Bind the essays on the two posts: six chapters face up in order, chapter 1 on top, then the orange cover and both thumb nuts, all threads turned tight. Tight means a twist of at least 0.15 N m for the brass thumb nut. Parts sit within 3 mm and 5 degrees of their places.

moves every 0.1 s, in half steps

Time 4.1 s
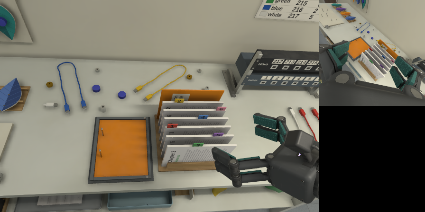C553 R548593300450557565578496563112e605564146

hold
R500496500
R500488500e500488500
R498474500e500474500
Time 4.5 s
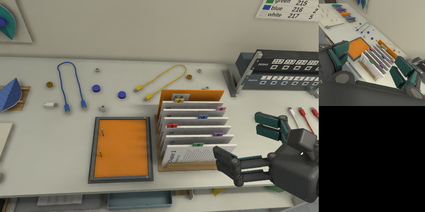C553 R548592300450557565578496563112e605564145

R498462500e500462500
R498454500e498456500
R498448502e498454500
R498452502e498456502
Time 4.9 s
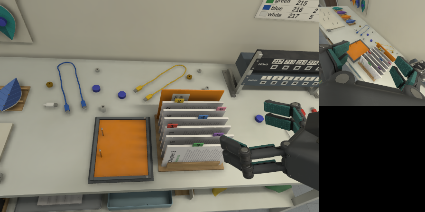C553 R548581300450557565578496563112e605555146

R500458500e500458500
R500460500e500458500
R498458500e500458500
R498458500e500458500
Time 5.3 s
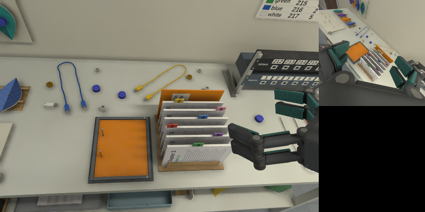C553 R548572300450557565578496563112e605545146

R498458500e500458500
R500460500e500460500
R500460502e500460500
R500460502e500460500
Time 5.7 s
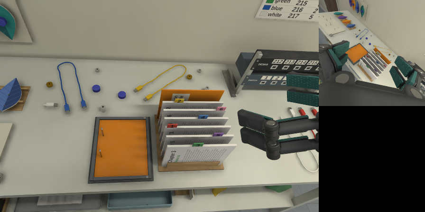C553 R548563300450557565578496563112e605537146

R498460500e500460500
R498460500e500460500
R498460500e500460500
R498464500e502462500
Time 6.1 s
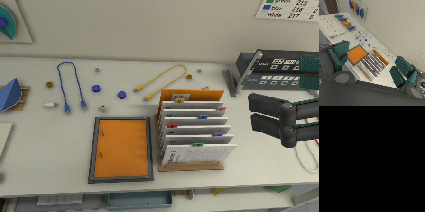C553 R548555300450557565578496563112e605528146

R498472500e504464500
R500486500
hold
hold
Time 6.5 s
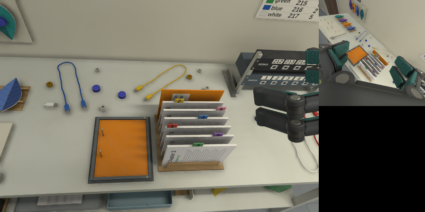C553 R548552300450557565578496563112e605523145

hold
hold
R497504510502500502494
R499514522502498504478
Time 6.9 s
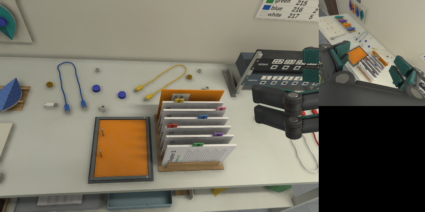C553 R548552301449556566577496563103e605524146

R506532540504496506500
R511546553508494507476
R520560563511492509500e528528558
R528568568511490509472e524522567
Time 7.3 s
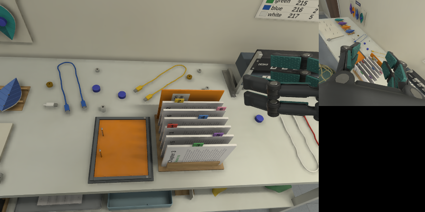C553 R551563313443549566574497567067e610528156

R534574570508488507500e521520573
R540576568508486505475e521526575
R544574561508484503500e525540573
R546576557506482502476e527554574
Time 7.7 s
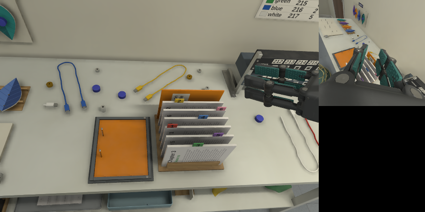C553 R560579327433543561566496575030e615534172

R548578555504482500500e525562575
R548578555504480498500e521562575
R547580553504478496500
R547580551502476496500
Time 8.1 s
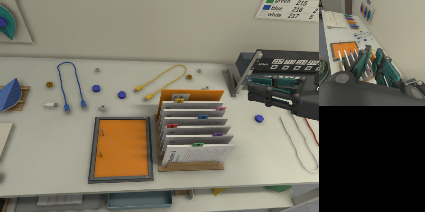C553 R571597339425543550552493585016e620547189

R545582549500474494500
R543584547500472492500e496548596
R539584546497470490500e488546605
R535582544495466490500e479542612
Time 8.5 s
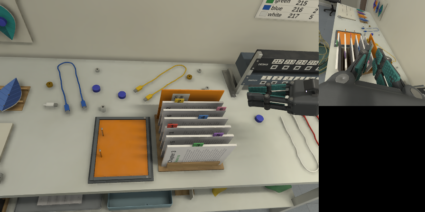C553 R579613347418546535535492593016e619557210

R526576538493466490500e473540614
R516570533491466489500
R508562528491466489500
R501554522491466489500
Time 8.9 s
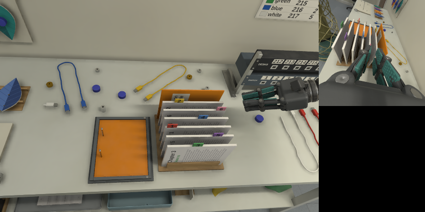C553 R584630355416554507506496600016e612565234

R497542516491472491500
R495526510494480492500
R496512504496490494500
hold
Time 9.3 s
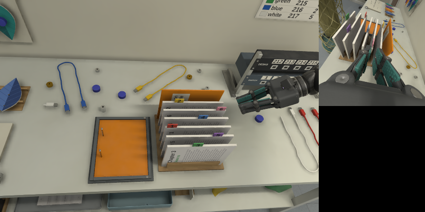C553 R584635357418557494493500600016e606568247

hold
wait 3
R498498500
hold
hold
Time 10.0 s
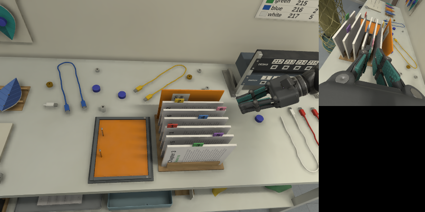C553 R583635357418558494493500600016e606568247

R490504501
R480510499500498500500
R470516498
R464518498500498500500
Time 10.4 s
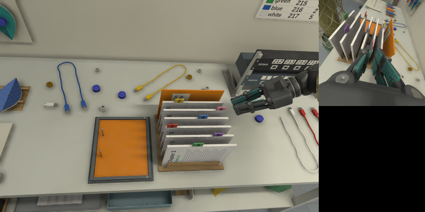C553 R579637357418558493492500600016e606568247

R464520498e502506498
R464522498e502508500
R464524498e502508500
R464524496e502508502
